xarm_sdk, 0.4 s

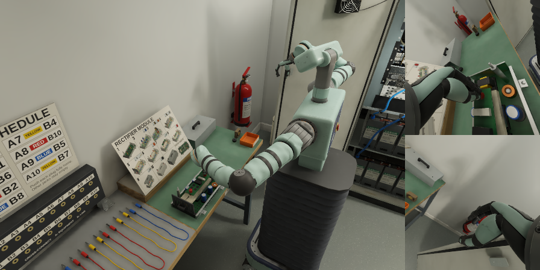R 292 -409 371, 0 0 -100, 98 -18 0, 39, tips 13 14 105, 20 64 106, 5 65 105. L 410 318 103, -1 3 -100, -50 87 3, 0, tips 11 -32 105, 20 -39 104, 5 -38 103. Base. Camera -122 1123 995, 46 -68 -57, -85 -53 -4
right.set_servo_cartesian([292.5, -409.3, 370.7, 179.8, -0.1, 79.7])
right.set_gripper_position(406)
right.move_thumb(12.9, 13.5, 104.9)
right.move_index(20.0, 64.5, 105.8)
right.move_middle(5.4, 64.8, 105.5)
left.set_servo_cartesian([409.8, 317.6, 102.6, 178.1, 0.5, -150.1])
left.set_gripper_position(0)
left.move_thumb(11.3, -32.4, 105.4)
left.move_index(20.0, -39.2, 104.4)
left.move_middle(4.9, -38.0, 102.9)
base.move(0.0, 0.0, 0.0)

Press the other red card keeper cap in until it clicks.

right.set_servo_cartesian([294.8, -408.2, 370.9, 180.0, 0.0, 79.7])
right.move_thumb(12.8, 13.3, 104.8)
right.move_middle(5.4, 64.2, 105.4)
left.set_servo_cartesian([408.6, 318.8, 97.7, 178.0, -0.1, -150.2])
left.move_thumb(14.2, -49.6, 99.3)
left.move_index(18.0, -34.2, 102.4)
left.move_middle(5.0, -35.0, 101.9)
